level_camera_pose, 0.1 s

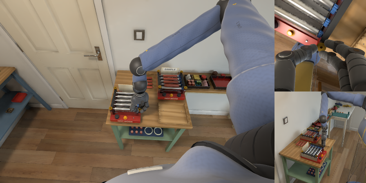R 15 742 441, 1 100 1, 92 -1 38, 9, tips 0 -18 176, 15 19 178, -15 7 177. Base. Head -19 51. Camera 863, 0 78 63, 100 0 0
R504685360501600501592499538009t500500500i500500500m500500500 B500500500 E500500

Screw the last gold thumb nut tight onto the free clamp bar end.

R503685361501600500599499514000t500524488i500478491m500484492
